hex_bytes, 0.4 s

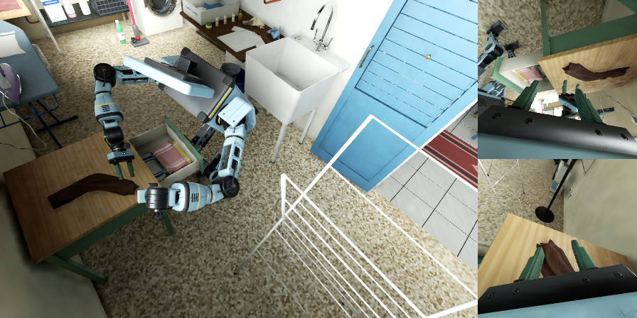R -443 1019 598, 33 54 -78, -47 -62 -63, 54. L -282 914 462, -38 79 49, -92 -26 -29, 69. Base. Camera 1806, 8 81 59, 100 -10 0

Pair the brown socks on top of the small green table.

7D98388917B8802D6282D800800800800800800600800800800
